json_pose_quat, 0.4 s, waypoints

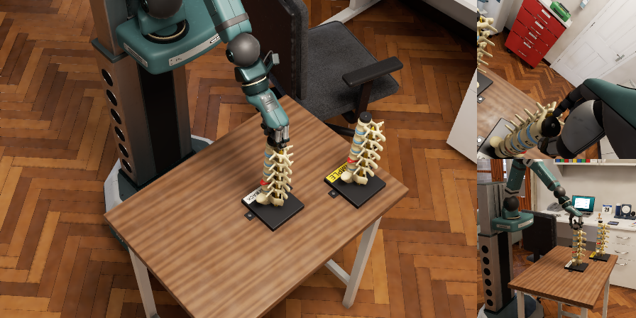R 571 -56 1031, 0 1 -100, 99 -15 0, 24, tips 15 20 124, 15 75 125, 6 43 74. Base. Camera 1252 -777 2183, -47 42 -78, 66 75 0
{"arm": {"position": [0.571, -0.056, 1.031], "rotation": [0.003, -0.759, -0.651, -0.003], "gripper": 0.024, "thumb": [0.015, 0.020, 0.124], "index": [0.015, 0.075, 0.125], "middle": [0.006, 0.043, 0.074]}, "base": [0.000, 0.000, 0.000]}

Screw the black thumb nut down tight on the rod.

{"arm": {"position": [0.569, -0.054, 1.030], "rotation": [-0.182, -0.538, -0.815, 0.114], "thumb": [0.015, 0.019, 0.125]}}
